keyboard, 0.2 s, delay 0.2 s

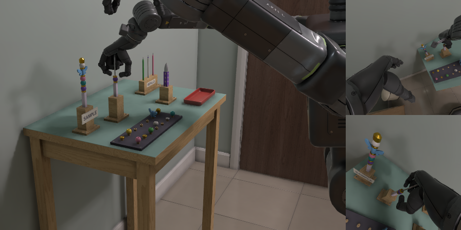R -174 378 1304, 0 100 0, -91 0 42, 15, tips 18 26 107, 17 67 108, 6 43 74, -10 42 64, -22 40 58. L -83 130 1015, 0 100 0, 97 0 -26, 96, tips 15 12 123, 21 -106 124, 4 -106 125, -13 -107 122, -28 -104 102. Camera 507, 0 36 93, 100 -1 0

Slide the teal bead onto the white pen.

R> d14 r2 w8 ring 0 -1 1 little 0 -1 0
